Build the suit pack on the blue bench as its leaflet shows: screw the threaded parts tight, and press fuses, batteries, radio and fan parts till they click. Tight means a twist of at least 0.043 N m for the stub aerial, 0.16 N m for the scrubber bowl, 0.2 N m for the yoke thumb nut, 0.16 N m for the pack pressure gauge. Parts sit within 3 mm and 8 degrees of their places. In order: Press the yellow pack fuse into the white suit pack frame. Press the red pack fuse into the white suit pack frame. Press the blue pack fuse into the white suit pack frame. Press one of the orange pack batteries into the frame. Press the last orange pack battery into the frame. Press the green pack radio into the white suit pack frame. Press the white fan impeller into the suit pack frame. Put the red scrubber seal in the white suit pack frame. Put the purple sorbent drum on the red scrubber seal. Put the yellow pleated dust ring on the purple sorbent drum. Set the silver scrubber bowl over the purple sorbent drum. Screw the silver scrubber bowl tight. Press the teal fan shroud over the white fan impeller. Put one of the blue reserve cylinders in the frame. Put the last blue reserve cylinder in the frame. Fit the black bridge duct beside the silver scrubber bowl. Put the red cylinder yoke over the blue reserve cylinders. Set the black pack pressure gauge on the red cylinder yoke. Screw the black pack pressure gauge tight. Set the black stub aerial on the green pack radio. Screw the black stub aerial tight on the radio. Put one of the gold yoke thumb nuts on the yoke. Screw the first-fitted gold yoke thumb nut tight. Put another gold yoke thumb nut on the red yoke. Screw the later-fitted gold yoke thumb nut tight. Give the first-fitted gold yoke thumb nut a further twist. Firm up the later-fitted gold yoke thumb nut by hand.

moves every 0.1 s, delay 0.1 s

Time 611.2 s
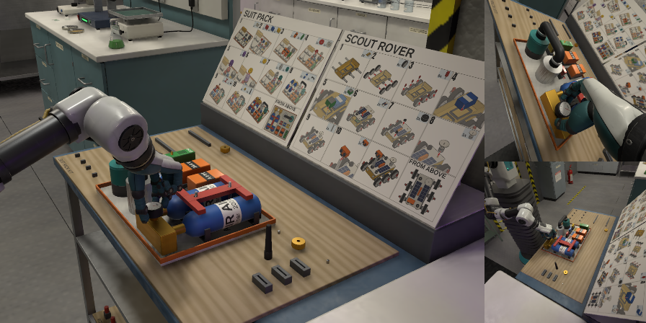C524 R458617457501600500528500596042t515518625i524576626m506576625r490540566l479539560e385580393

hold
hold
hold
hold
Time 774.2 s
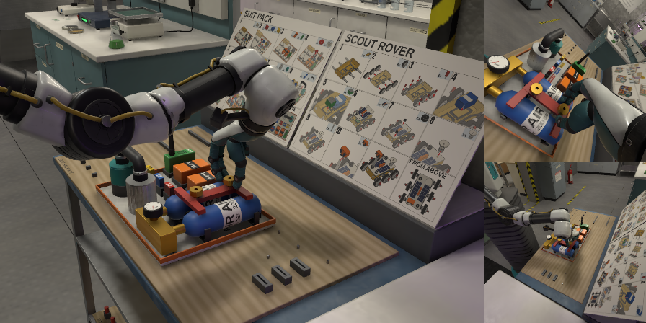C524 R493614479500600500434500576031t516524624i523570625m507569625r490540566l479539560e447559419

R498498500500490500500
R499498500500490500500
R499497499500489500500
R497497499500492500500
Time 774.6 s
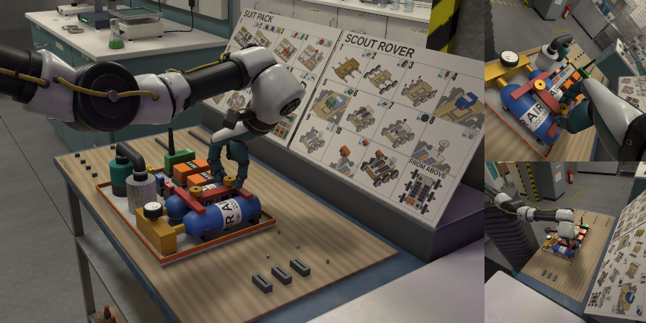C524 R494614479500600500424500565031t516524624i523570625m507569625r490540566l479539560e448547428

R496496499500496499500
R496498497499499499500
Re502497501
hold
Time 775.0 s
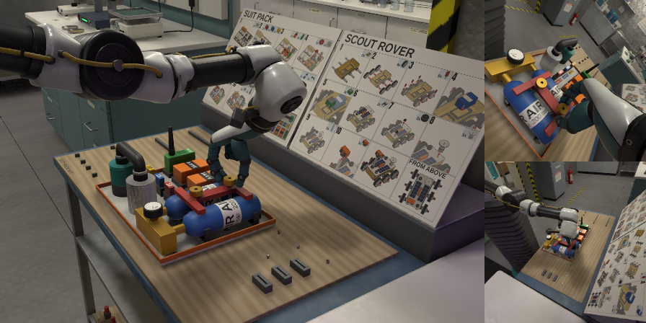C524 R493614479500600500420500560031t516524624i523570625m507569625r490540566l479539560e449544430

hold
R497498499500500500500
hold
Rt499505500i500495500m500495500e501502499
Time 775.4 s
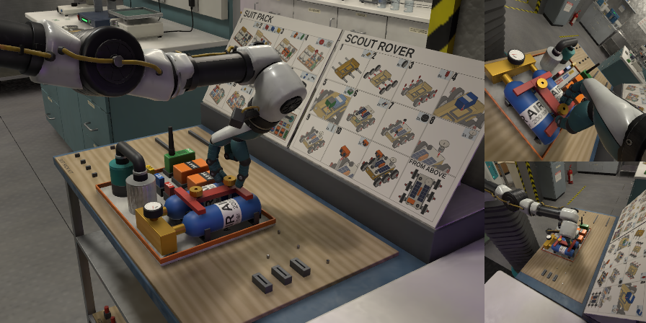C524 R493614479500600500420500560031t516524624i523570625m507569625r490540566l479539560e449543431

R497498498500501500500
R497498498i500495500m500495500
R497497498500502500500t500504500i500495500m500495500
Rt500504500i500499500m500495500
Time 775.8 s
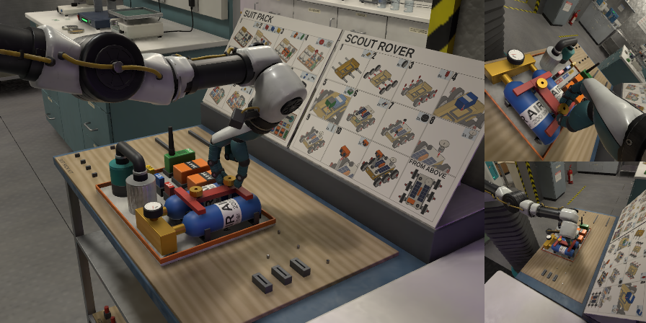C524 R493614479500600500421500561022t515528624i523565625m507565625r490540566l479539560e449546430

R497497498500502500500t501500500i500499500m500499500
R498498498500503500500t501508498i500495498m499497498r500500499l500500499
R498498498500509499500t502515495i499492497m499494496r500500497l501500497
R498498498500515499500m499493497
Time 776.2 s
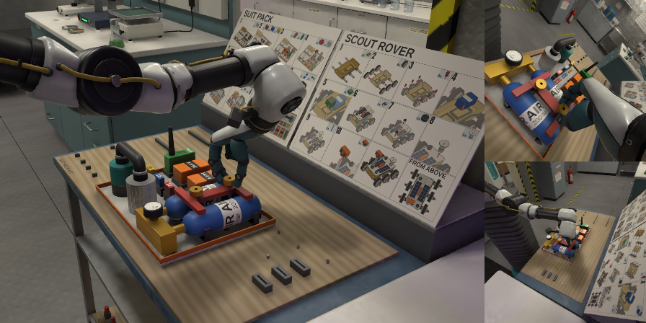C524 R493614479499600500423500563020t515529625i524564626m506563626r490540566l479539559e448550427

R497498498501518500500t502514496i498491498r500500497l501501497
R497497499501519500500t503516495m500493497r500500497l501500498
R497497499500518500500t504518495i498490497m500491497r500500497l500500498
R498498499500521500500r500500497l500500498
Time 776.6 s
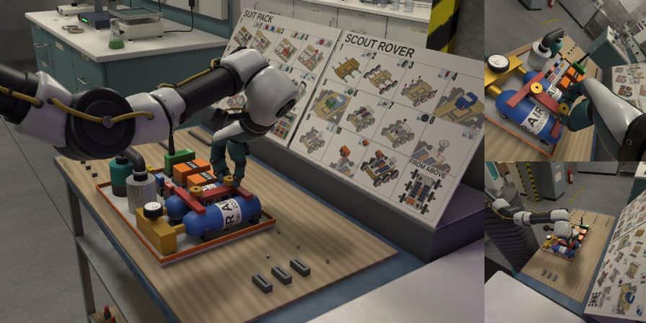C524 R493614479500600500440500580017t513531624i524563625m506562625r490540562l479540556e446563415

R498498499500532500500r500500497l500500498
R498498499500542500500t505518494i499490497l500501498
R498498499500546500500r500501498l500501498
R498498499500548500500
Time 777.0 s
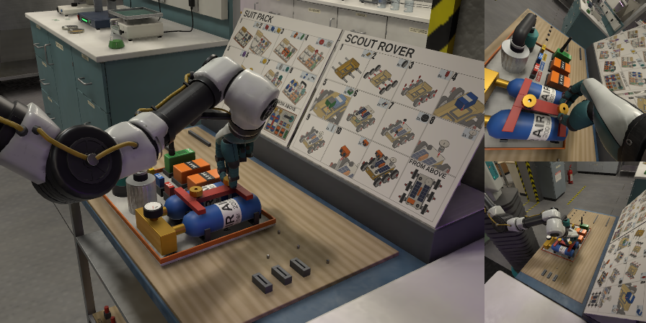C524 R493614479500600499489501599017t513531624i524563625m506562625r491540558l479540553e440575399

R498498500501549500500
R498498500500551499500i498489496m500491496r499501499l500501499
R498498500500553499500
R498498500500554499500
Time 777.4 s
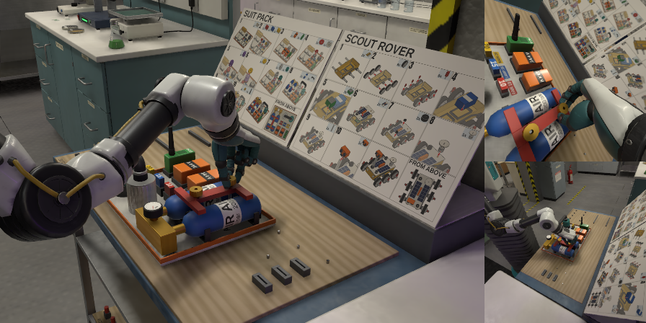C524 R493614479499600500558500581017t514531624i524564625m506562625r490541557l478541551e428584400

R498498500499555500500t504517494r500501499
R498498500499555500500
R498498500499556499500
R498498500499555499500
